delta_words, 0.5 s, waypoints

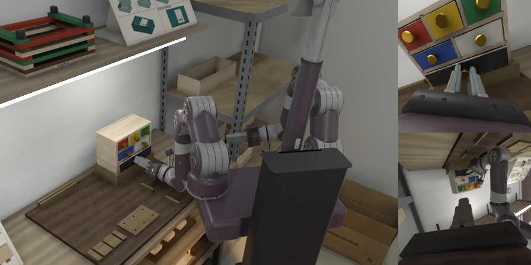R 190 831 1364, -97 26 5, -6 -1 -100, 0. L -173 955 1345, -83 0 56, 48 52 70, 19. Base. Camera 1042, 4 51 86, 100 -8 0

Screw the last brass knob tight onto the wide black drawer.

R right 0 open 1 L right 0 tipnear 50 tipleft 33 close 3
